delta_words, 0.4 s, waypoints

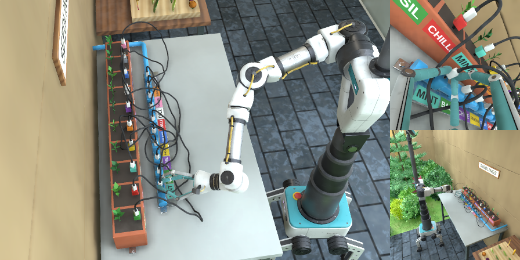R -126 1422 879, -93 32 18, 3 -42 91, 9, tips 0 -13 198, -5 8 194, -10 5 198. Base. Camera 2294, 0 78 62, 100 0 0

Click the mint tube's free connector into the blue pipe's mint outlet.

R down 8 tipaway 0 open 34t500534485i476476483m539478477 B500500500
